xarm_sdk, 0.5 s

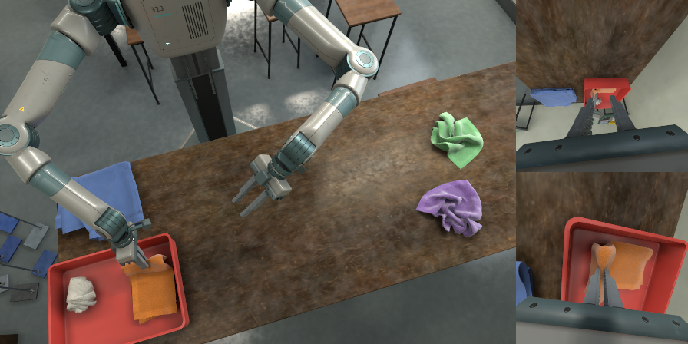R 724 -349 73, 31 0 -95, 95 0 31, 9. L 689 26 279, 19 -71 -67, 97 26 0, 39. Base. Camera 1012 27 1238, -40 7 -91, 27 96 -4
right.set_servo_cartesian([724.5, -349.4, 73.3, 162.2, -0.2, 90.0])
right.set_gripper_position(57)
left.set_servo_cartesian([688.8, 26.3, 278.9, 179.7, 47.8, 104.9])
left.set_gripper_position(261)
base.move(0.0, 0.0, 0.0)

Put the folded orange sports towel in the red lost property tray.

right.set_servo_cartesian([704.6, -349.5, 45.9, 166.1, 0.0, 90.0])
right.set_gripper_position(30)
left.set_servo_cartesian([688.8, 26.4, 278.9, 179.7, 47.8, 104.9])
